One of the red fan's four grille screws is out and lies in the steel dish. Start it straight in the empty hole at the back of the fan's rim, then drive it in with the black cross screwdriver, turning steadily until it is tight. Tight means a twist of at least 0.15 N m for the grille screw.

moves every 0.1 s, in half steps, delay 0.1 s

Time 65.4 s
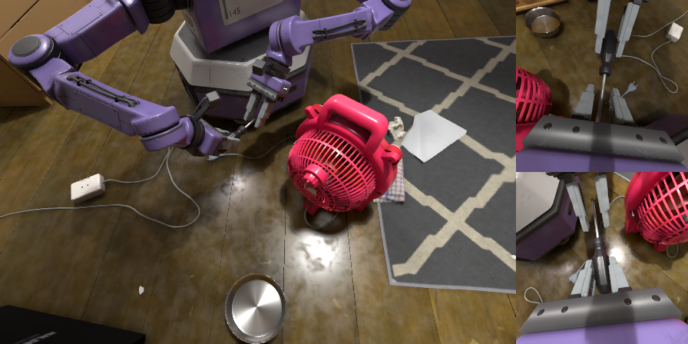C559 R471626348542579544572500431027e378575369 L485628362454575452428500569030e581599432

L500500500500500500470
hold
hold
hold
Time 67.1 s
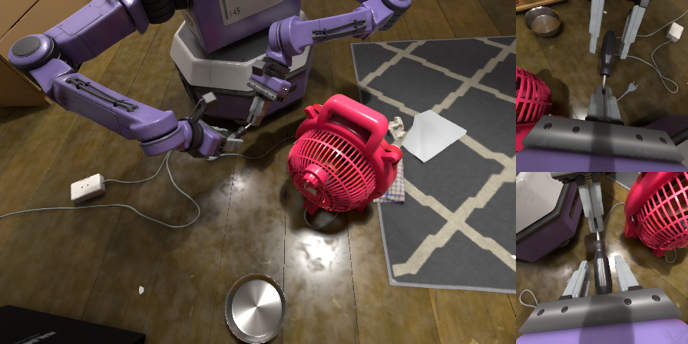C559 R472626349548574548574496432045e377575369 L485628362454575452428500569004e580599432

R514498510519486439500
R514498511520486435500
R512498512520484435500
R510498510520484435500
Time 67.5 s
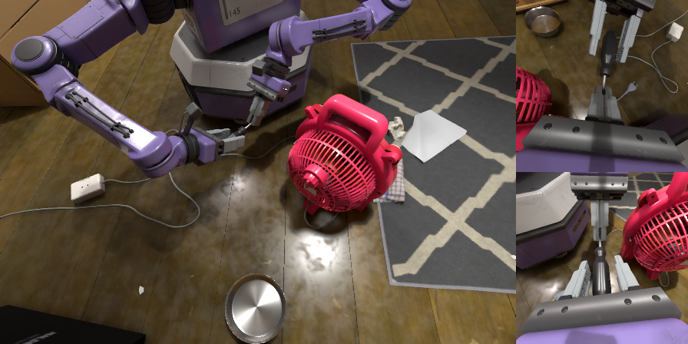C559 R474626350563551558575479437045e376577370 L485628362454575452428500569004e580599432

R510496508520486435500
R510496508520486435500e529544482
R508496509519488439500e530548484
R505498507516488448500
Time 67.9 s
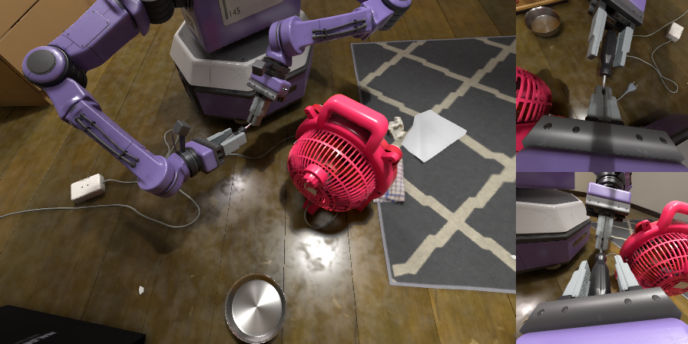C559 R475626352570522568570462440045e379581368 L485628362454575452428500569004e580599432

R503498506512492459500
R501498504509494472500
R500498502505496483500
hold
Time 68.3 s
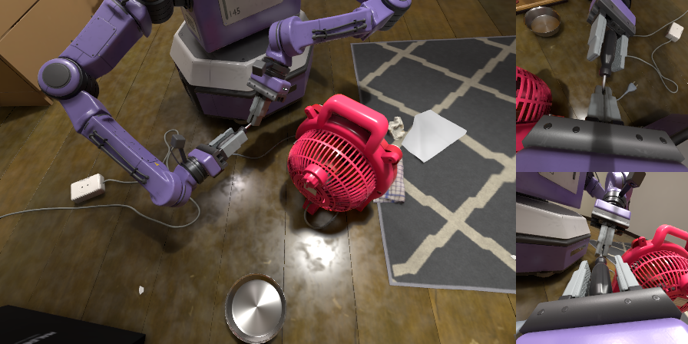C559 R476625353570502572563451440045e383587366 L485628362454575452428500569004e580599432

R500500502
hold
hold
hold
R500500500500500500460
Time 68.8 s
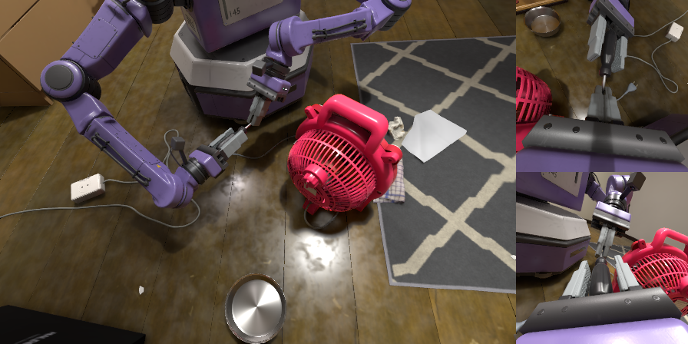C559 R476625353569500572563450440045e384588366 L485628362454575452428500569004e580599432

R500500500500500500460
R500500500500500500460
hold
hold
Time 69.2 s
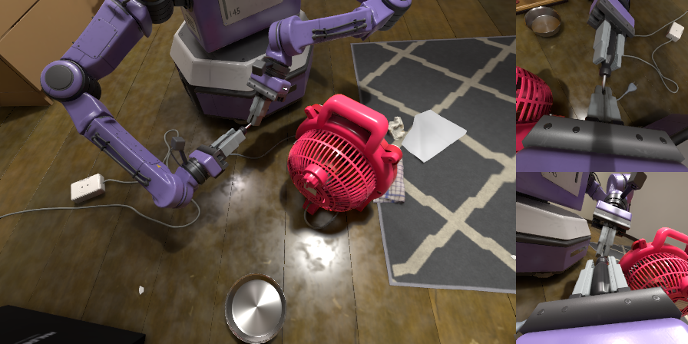C559 R476626353569500573563450440025e384588366 L485628362455575452428500569004e580599432

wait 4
Re504482491
Re509470484
Re511460482
Re513462481
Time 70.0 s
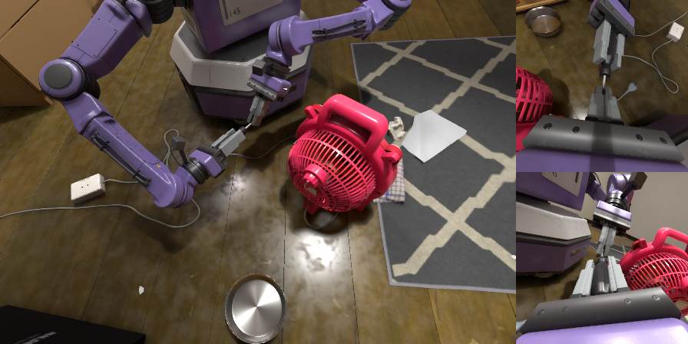C559 R476626353569500573563450441025e385585364 L485628362455575452427500569004e581599432

Re515462481
Re517460481
Re519456480
Re524452477
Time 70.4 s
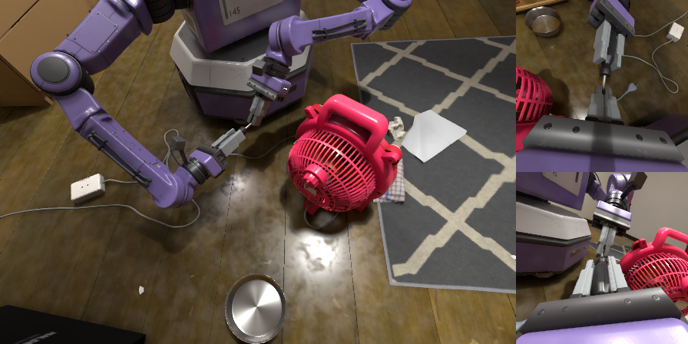C559 R476626353569500573563450441025e387581362 L485628362455575452427500569004e581599432

R502498500e528450476
Re532448476
Re538446476 Le500500500
Re546446475
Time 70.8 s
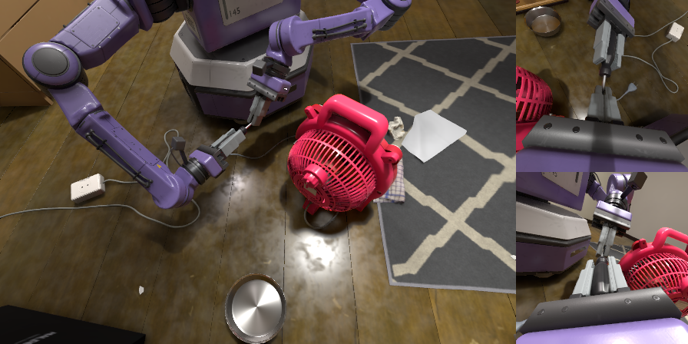C559 R476626353569500573563450441025e391573359 L485628362455575452427500569004e581599432

Re550442476
Re559440477
Re571438476
Re579442477
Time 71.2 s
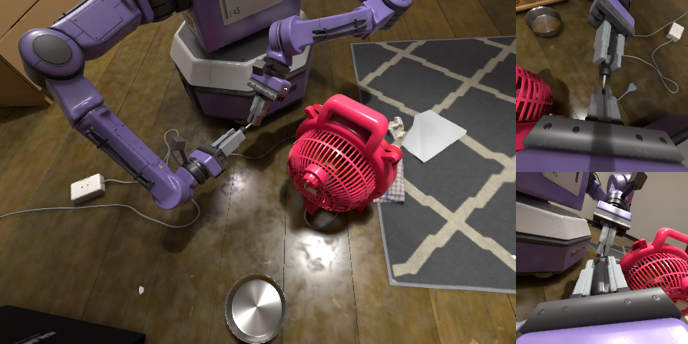C559 R476626353569500573563450441025e398565355 L485628362454575452427500569004e581599432

Re586446479
Re570462484
hold
hold
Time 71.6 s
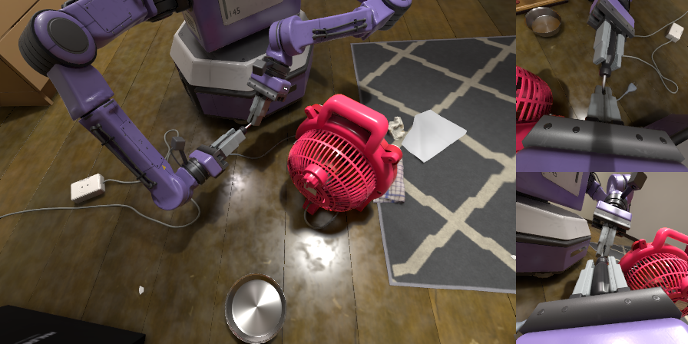C559 R476625353569500573563450441025e409557352 L485628362454575452427500569004e581599432

hold
hold
hold
R502500500502502500500 L498502502500500500540
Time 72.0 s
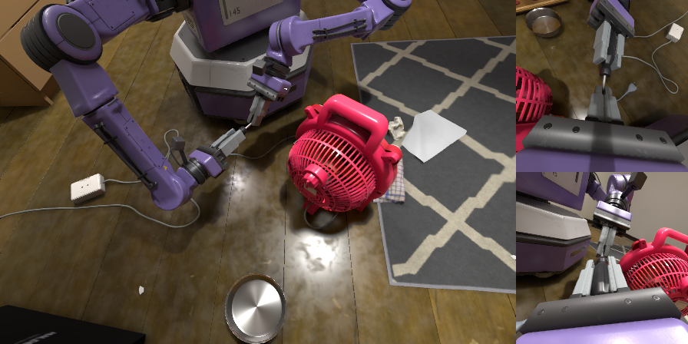C559 R476625353569501573563450441025e412555351 L485628362454574451427500569004e581599433

L498502502500500500540
R500500502 L500500500500500500540
R500500502502500500500 L502496502500500500536
L514480511
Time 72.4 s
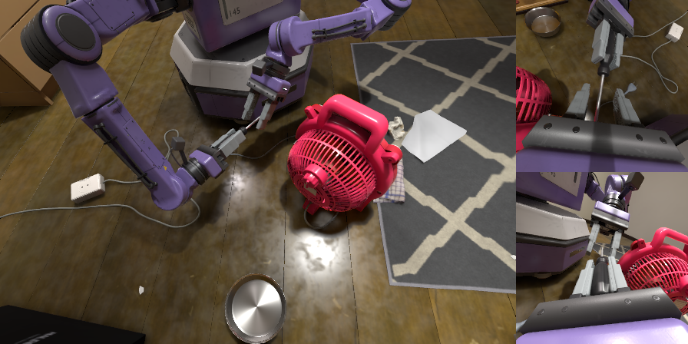C559 R476625353569500572562450440025e412555351 L485628362454574451427500569056e581599433

L527462523502498500500
L541454531508488498500
R500500500495500495500 L549456531515474495500
R502502498472500469500 L549470523523458492500
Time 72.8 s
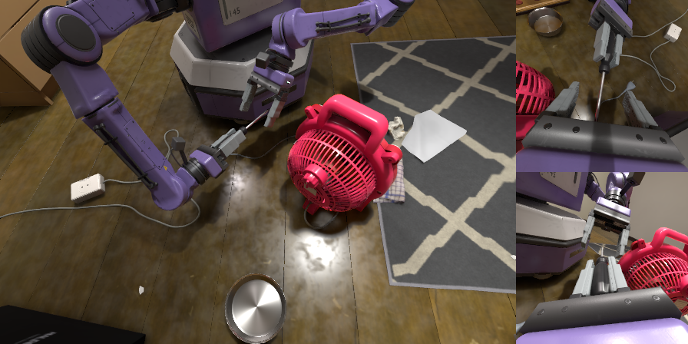C559 R476625353569499572562450440024e412556351 L488624365455575452427500568080e583597434

R501504494442500440500e494514499 L550486515526446489500e496460478
R502510487419500416500 L548498507526436487500
R504516479406500402500 L545506502524430485500
R505524471403500398500 L544508498517426484500
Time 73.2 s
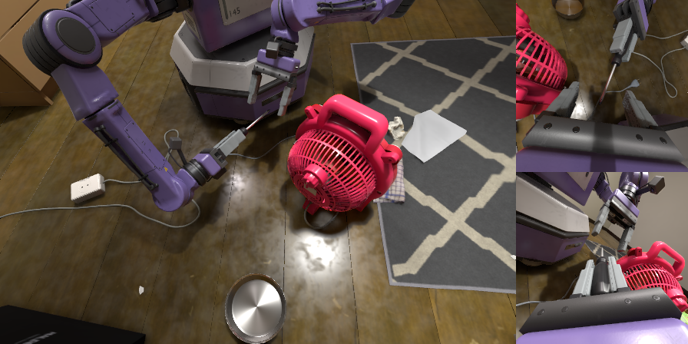C559 R476626352569499572543420458024e410559351 L496621368473584452410496544080e584589431

R507532462400500395500 L544508496511424484500
R507538454400502395500e511562492 L544508498503424485500
R509542449400502395500e522564490 L544506498495422485500
R509546443400502395500 L542506496489424486500
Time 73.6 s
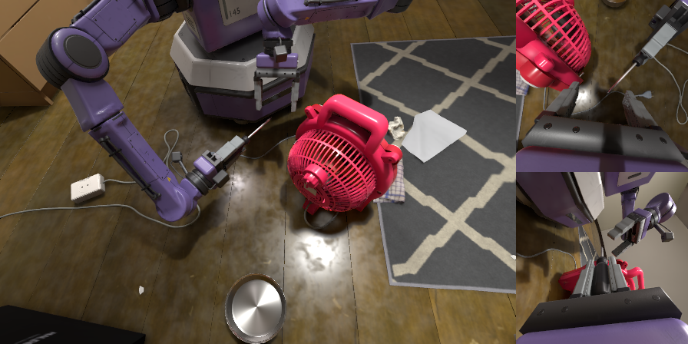C559 R477630347568499573499400500024e410565350 L502622367495588452401501511080e581584427

R511550443400502395500 L540504496483424487500
R520552447400502395500 L540502496477426486500
R526552454400502395500 L538502497471428487500
R533542461400502395500 L538502495467432488500
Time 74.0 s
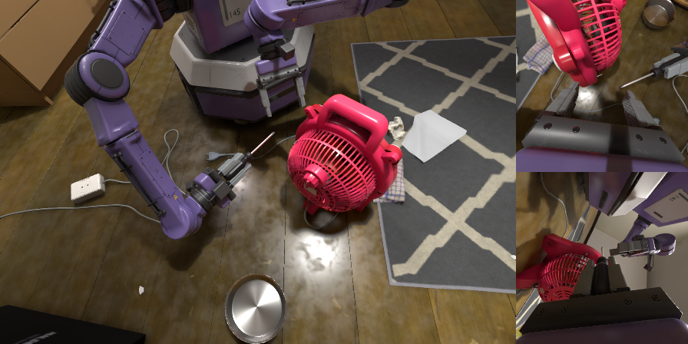C559 R479637339568499573449428546024e415577349 L508623367521584450404507471080e576578422

R534532465398502395500 L537506493466436490500
R533520469400502395500 L540512486468446492500
R531510472400502395500 L541522480472456493500
R526504477400502395500 L542532474479470496500
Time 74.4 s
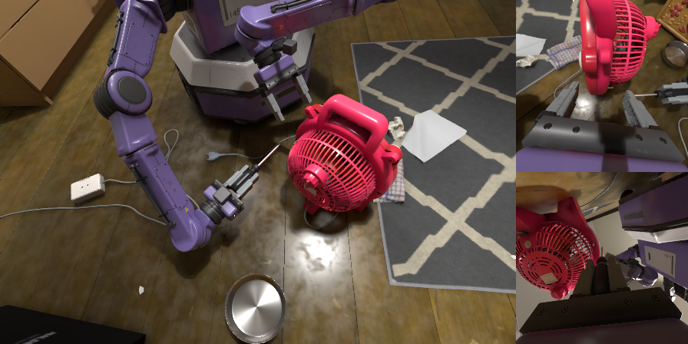C559 R484643333568500574427495568024e422587350 L514624366544573447420504440080e570573418

R523502479400502395500 L541538470485482497500
R515500485400502395500e522518506 L535536471
R512500490405500400500 L528532476e510530508
R507500493428500424500 L517520484
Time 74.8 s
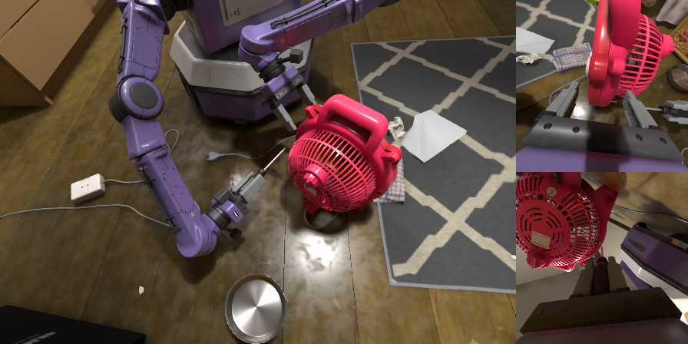C559 R487644330568501573444565552024e425592351 L520629362552567447429499429080e569575417

R504500497 L509512492500500500500
R502500500480500479500
hold
hold
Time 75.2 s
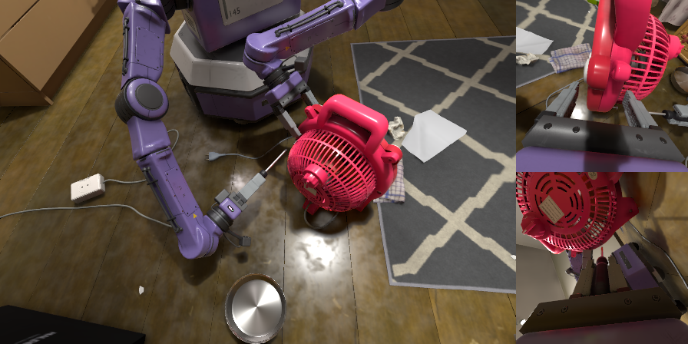C559 R488644329568501573470591528024e427593352 L522631360553567447430499429080e570578418

hold
L500500500
L500500500500500500460
L500500500500500500460
L500500500500500500460
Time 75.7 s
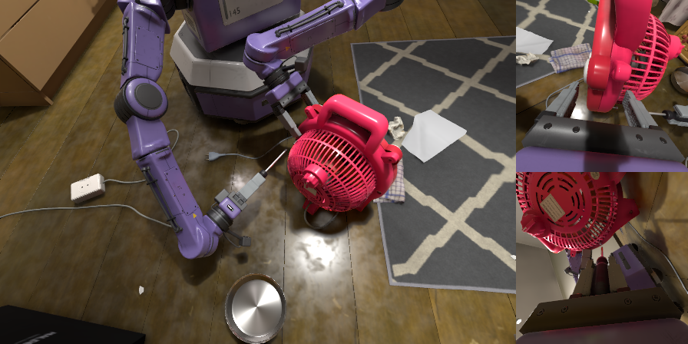C559 R488644329568501573471592526024e427593352 L522631360553567447430499429069e570578418

L500500500500500500460
L500500500500500500460
L500500500500500500460
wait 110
R517500513
R529502525
R531502525
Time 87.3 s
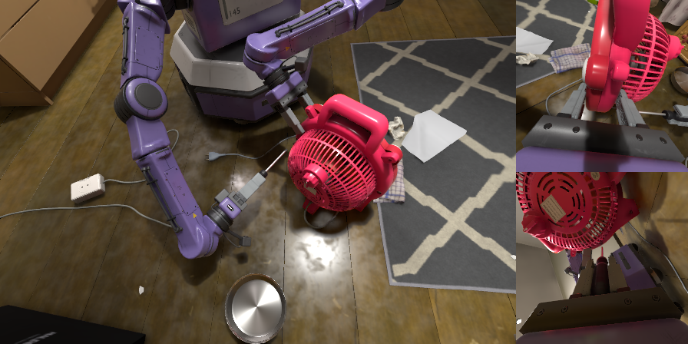C559 R488644329568501573471592526024e427593351 L522631360552567447430499429054e570578418

R519502517
hold
hold
hold
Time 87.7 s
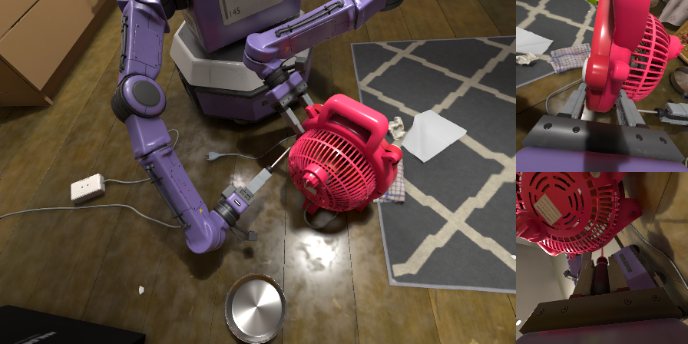C559 R492644332568501573471592526024e427590351 L522631360552567447430499429054e570578418

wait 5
R502498502
R505498505
R508498509
R508498511
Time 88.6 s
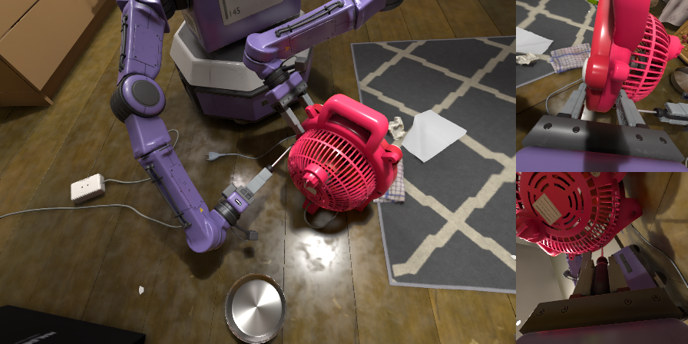C559 R493644333568501573471592526024e427590351 L522631360552567447430499429054e570578418

R508496511
R508496511
R510494508
R510496510
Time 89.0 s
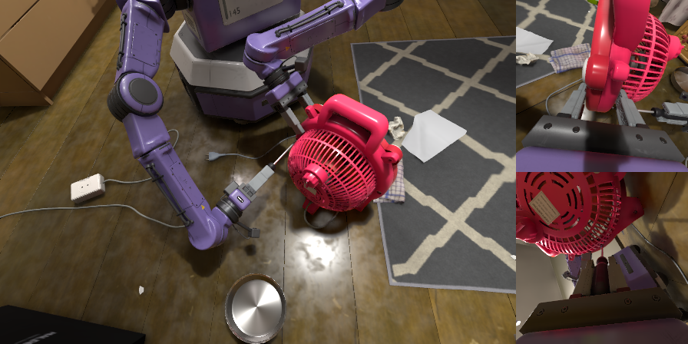C559 R494643334568501573471592526024e426589350 L522631360552567447430499429054e570578418

R510496508
R500500500
hold
hold
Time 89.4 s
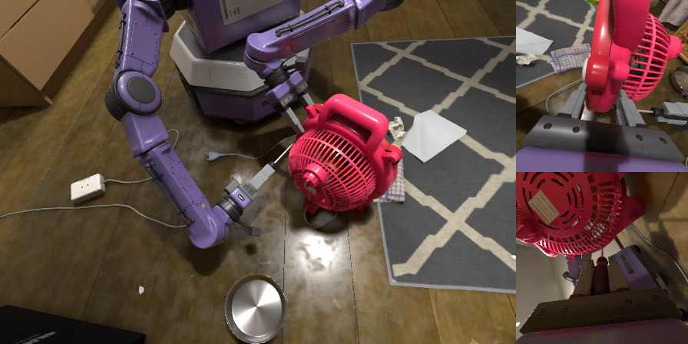C559 R494643335568502573470592526024e426588350 L522631360552567447429499429054e570578418

hold
R500498500
hold
hold
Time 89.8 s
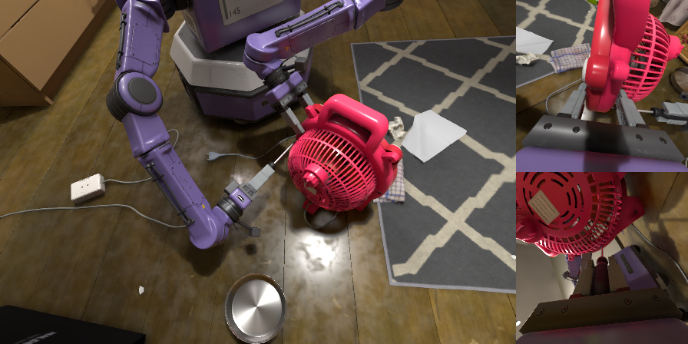C559 R494643334568501573471592526024e426588350 L522631360553567447430499429054e570578418

hold
hold
R505500505502500498500
R510500510507502503500
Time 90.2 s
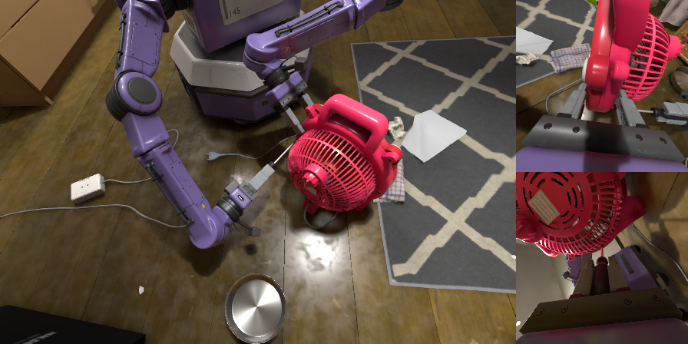C559 R494643335568501573471592526024e426588350 L522631360553567447430499429054e570578418

R510502512533502532500
R506502511563500565500
R506502511589498593500
R504502511604498608500
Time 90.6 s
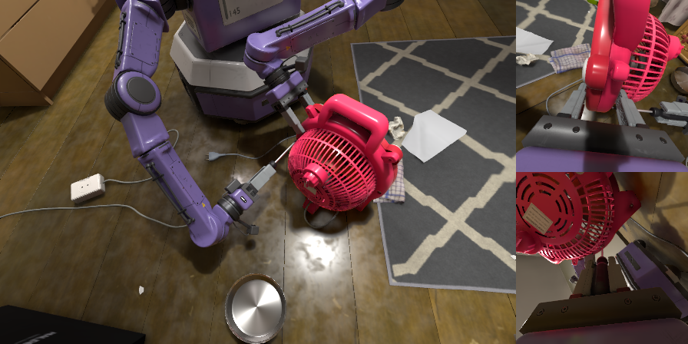C559 R495643335569500572456580542024e425588350 L522631360552567447429499429054e570578418

R504500511610498615500
R504500509612498617500
R504498509612498617500
R504498509614500617500
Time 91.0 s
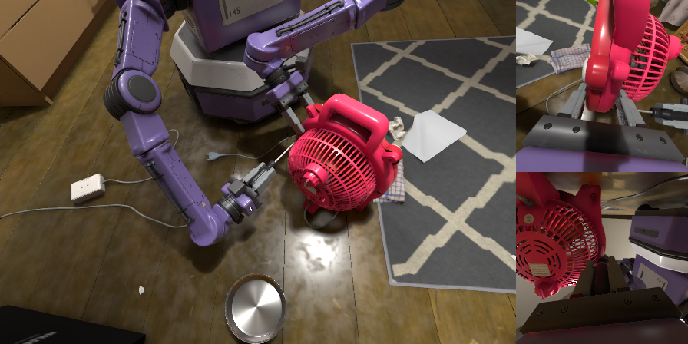C559 R494644336569501572428512568024e426586350 L522631360552567447429499429054e571578418

R504496509612500617500
R504496509612500619500e509480496
R506494509612500619500e513484493
R505494507614500619500e515486495
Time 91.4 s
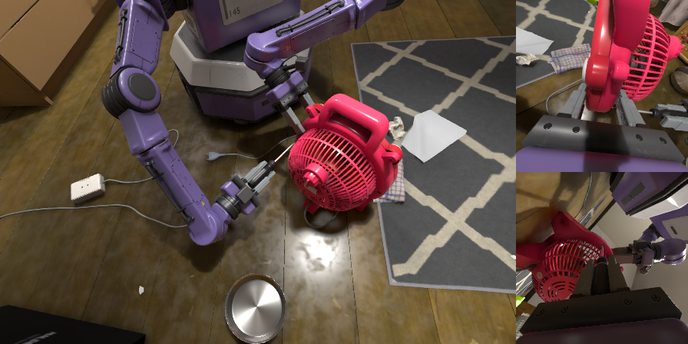C559 R494643337569501572451427547024e427584349 L522631360552567447429499429054e571578418

R507494507614500617500
R507496507607500612500
R507496505581500584500
hold
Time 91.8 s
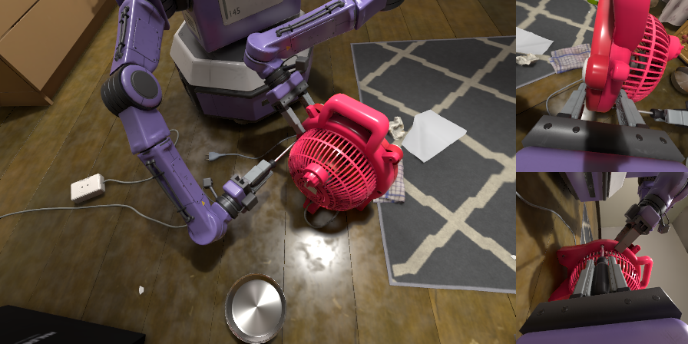C559 R494642337569500573503400498024e428583349 L523631360552567447429499429054e571578418

hold
R507500505
hold
hold
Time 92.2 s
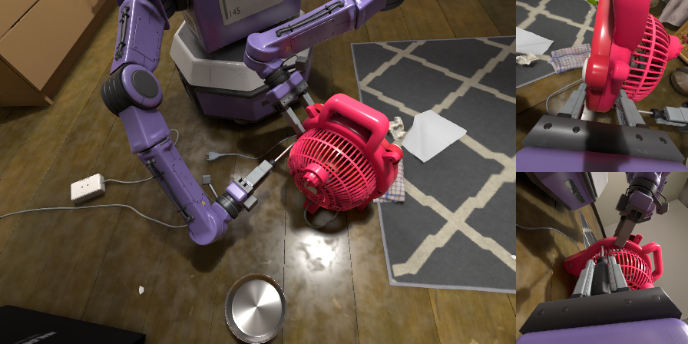C559 R494642337569500573513401488024e428583349 L522631360553567447429499429054e570578418

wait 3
R509498504533500534500
R509498504564500569500
R509496504592498598500
R511498504605498612500
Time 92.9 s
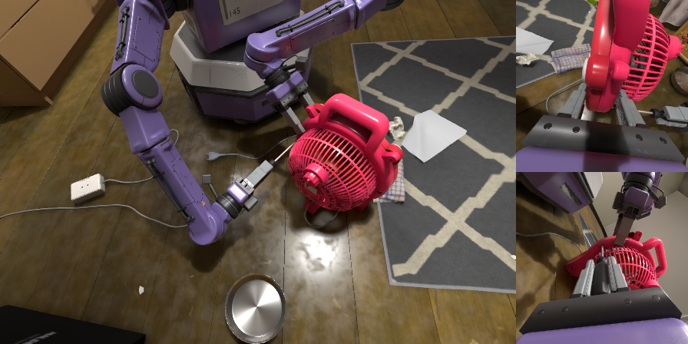C559 R494642337569500573524406477024e428583349 L523631360553567447429499429054e570578418

R511498502610500615500
R511500502612500617500
R511500502612500619500e516496499
R511502502612498619500e519494503
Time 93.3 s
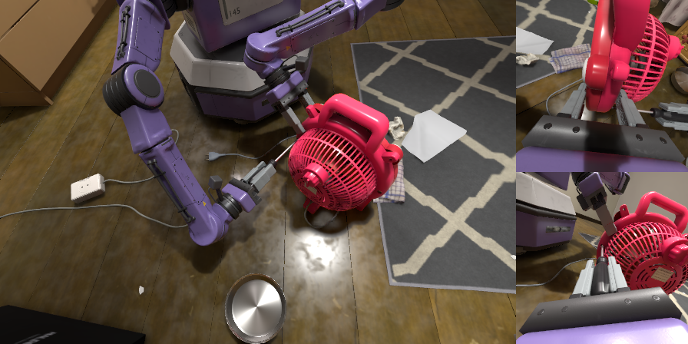C559 R494642336568500573566457438024e429583349 L522631360552567447429499429054e571578418

R511502502612498619500
R511504504610498619500
R509504504610498619500
R509504504612498619500
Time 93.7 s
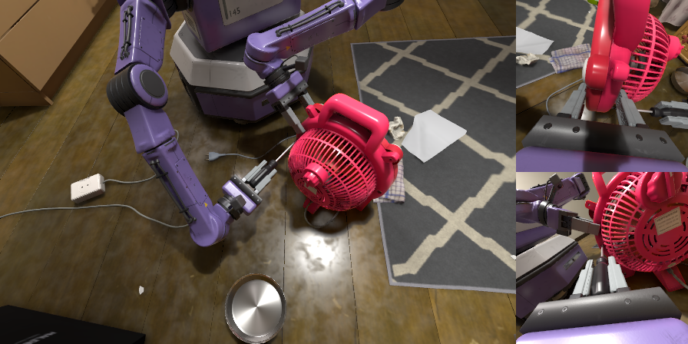C559 R495642336569499573567538437024e431583349 L522631360553567447429499429054e570578418

R507506505612498619500
R507506507607498614500
R507504507579498585500
R505502507549498552500
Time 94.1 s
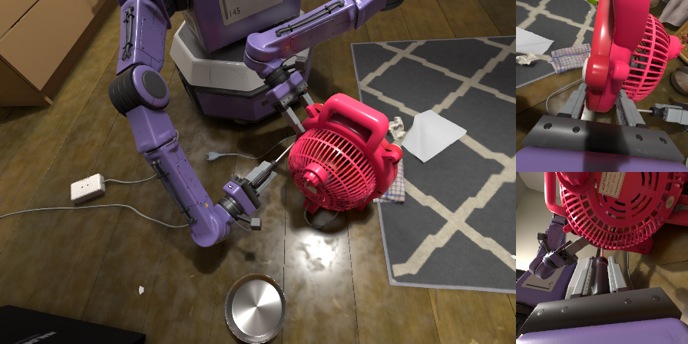C559 R495643335569499572525594477024e432584349 L522631360553567447430499429054e570578418

hold
hold
hold
hold
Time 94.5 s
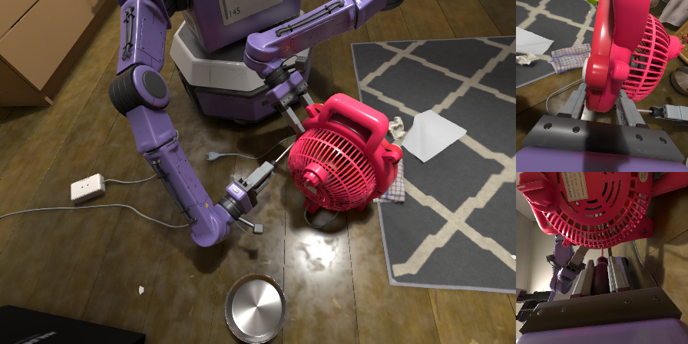C559 R495643335569500572504600497024e432584349 L522631360553567447430499429054e570578418

hold
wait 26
Re516496499
Re528492499
Re541486500
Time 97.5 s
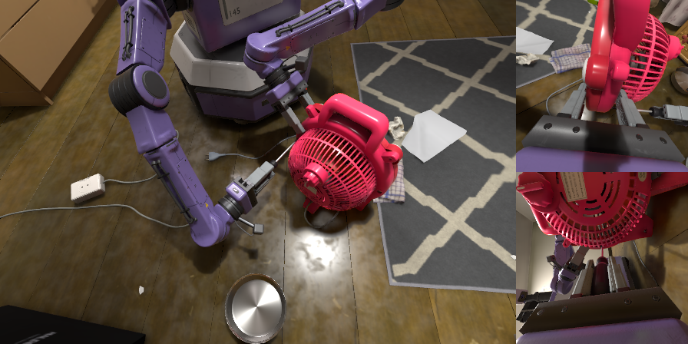C559 R495643335569500572503600498024e432584349 L522631360553567447430499429054e570578418

Re549486501
Re549486503
R505500505e518496501
R497498496e484504501
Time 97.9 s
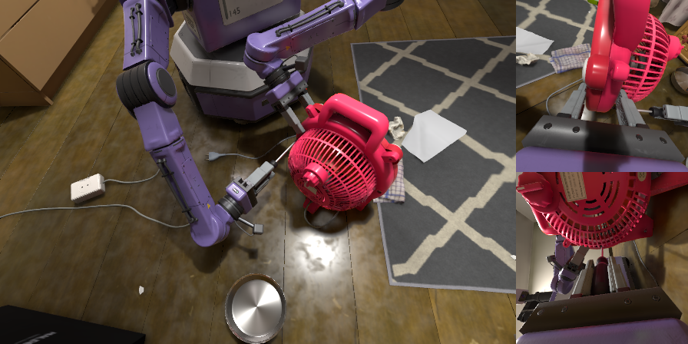C559 R495643336569499572503600498024e437582349 L522631360553567447430499429054e570577418

R491496487493500497500e485506497
R491496487472500469500e496510501
R494494489441500438500
R497494496418500412500
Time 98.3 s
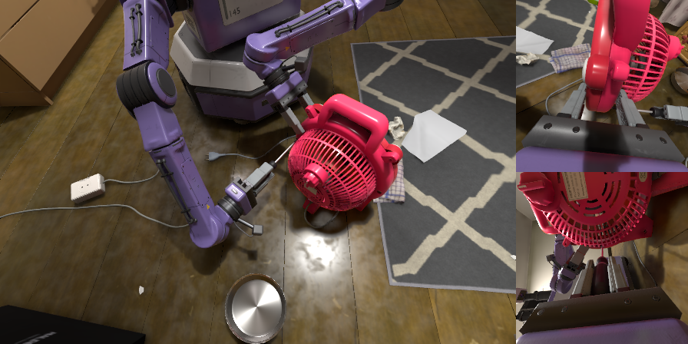C559 R494643334569500573506600495024e437582349 L522631360553567447430499429054e570578418

R498494500405500400500
R496494503400500395500
R496496503398500391500e504490501
R496496503396500392500
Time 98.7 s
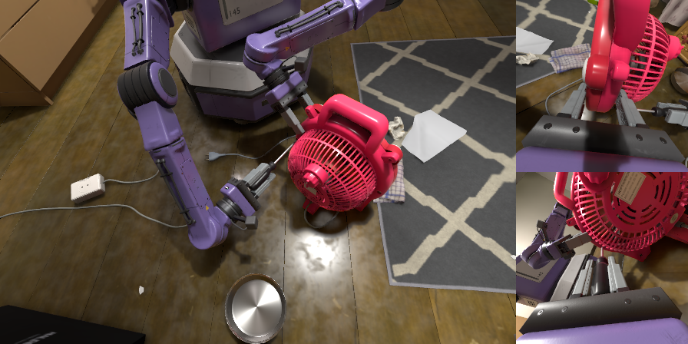C559 R494642334568500573554568450024e437582349 L522631360553567447430499429054e570578418

R497498505396500392500
R497498505398500391500
R495500505398500391500e506492501
R495500505398500391500
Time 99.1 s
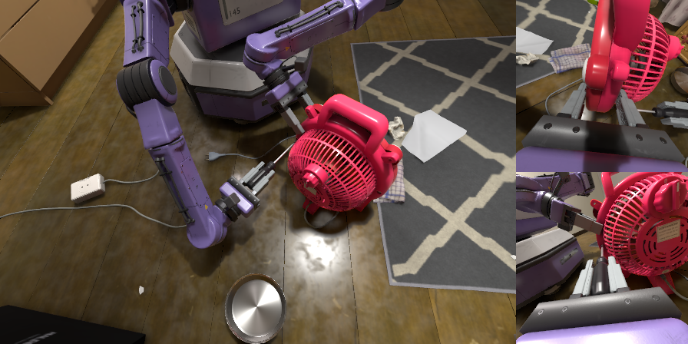C559 R494641335568500573573496432024e438580349 L522631360553567447430499429054e570578418

R497502505396500392500
R497502505395500390500
R496504503395500390500e508500500
R496504503398500391500
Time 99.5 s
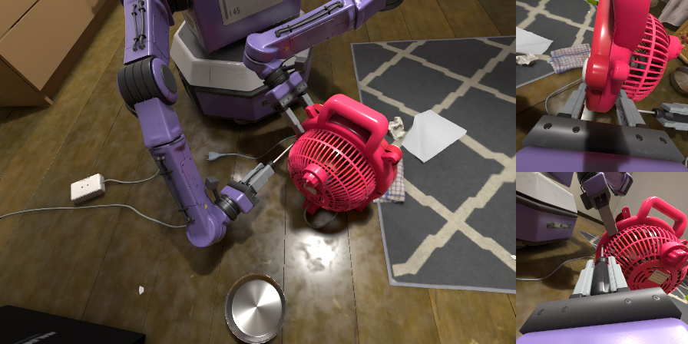C559 R493642335568500573555434449024e438580349 L522631360552567447429499429054e570578418

R498506502398500391500
R500506502398500391500e511502504
R500506500396500392500
R502504500396502392500
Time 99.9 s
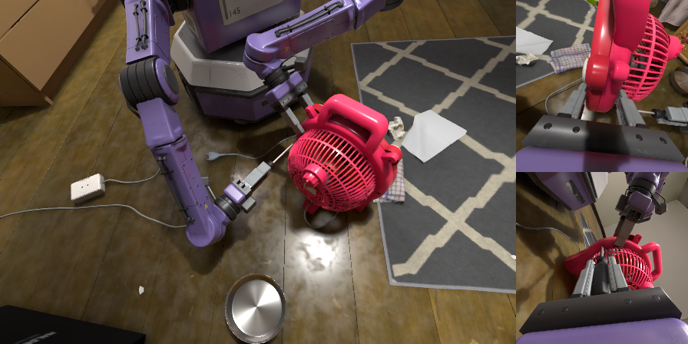C559 R493643336568500573498400502024e440580350 L522631360552567447429499429054e570578418

R502504498396502392500e513502502
R504504497398502391500
R504504497398500391500
R504504497396500392500e517510503
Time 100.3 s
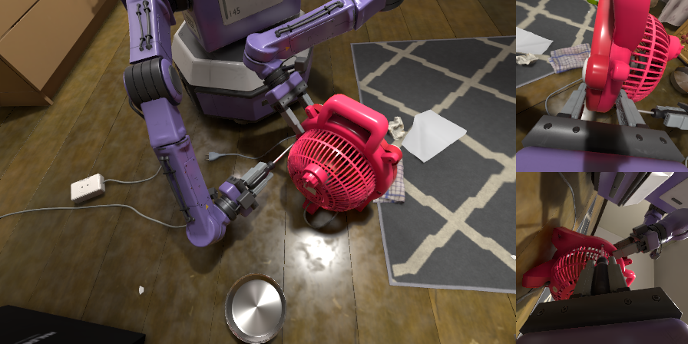C559 R493643335569500572453424545024e441580350 L522631360552567447429499429054e570578418

R504502497396500392500
R506500497396500392500
R505500495398500391500
R506498497398500391500
